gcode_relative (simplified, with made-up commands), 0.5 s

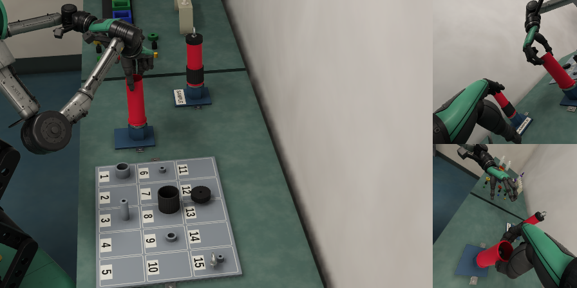R 451 -217 184, -1 0 -100, 77 63 -1, 39, tips 14 19 124, 24 73 125, 6 73 125, -10 40 61, -21 39 56. L 570 -14 156, 26 -66 -70, -26 65 -71, 96, tips 15 12 123, 21 -106 124, 4 -106 125, -12 -107 122, -28 -104 102. Base. Camera -525 -1660 1184, 54 61 -58, 75 -67 0

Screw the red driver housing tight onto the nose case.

T1 G91 G1 X1.9 Y-0.5 Z0.1 A0.0 B-0.3 C-53.5 S25.3
T1 M100 (thumb) -1.7 -20.4 6.4
T1 M100 (index) 1.0 10.3 2.8
T1 M100 (middle) 0.2 10.3 3.8
T1 M100 (ring) 0.2 0.7 -3.1
T1 M100 (little) -0.8 1.1 -3.5
